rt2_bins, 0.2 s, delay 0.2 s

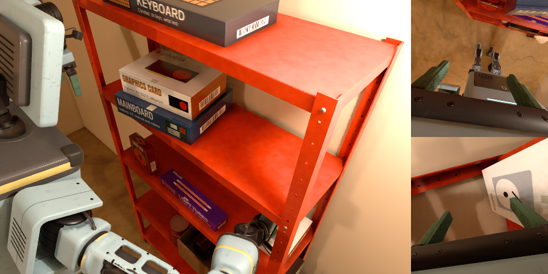R 572 -519 951, 91 -10 -40, -40 5 -92, 110. L 258 144 1337, 0 0 -100, 0 -100 0, 110. Camera -6 -733 1822, 53 53 -66, 70 -71 -1

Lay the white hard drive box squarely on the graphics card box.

0 126 127 123 128 128 128 0 128 128 128 128 128 128 0
